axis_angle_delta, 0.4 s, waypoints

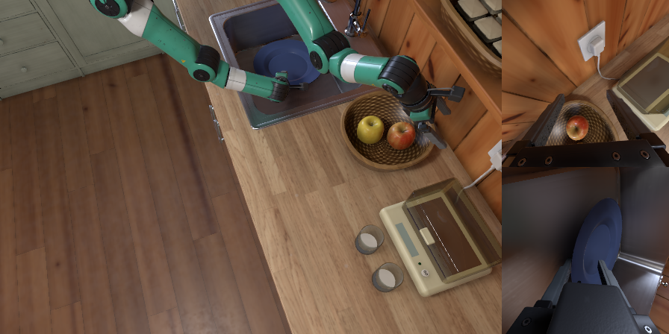R 19 242 797, -63 34 -69, -61 33 72, 47. L 533 455 1118, 25 59 -77, 82 -55 -15, 80. Base. Camera 880 -99 1940, -44 9 -89, 31 95 -6

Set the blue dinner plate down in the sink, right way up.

right position: 0.8 -0.4 -1.8; rotation: -0.45 -0.90 0.01 4.7; gripper: 5.0
left position: 0.0 0.0 0.0
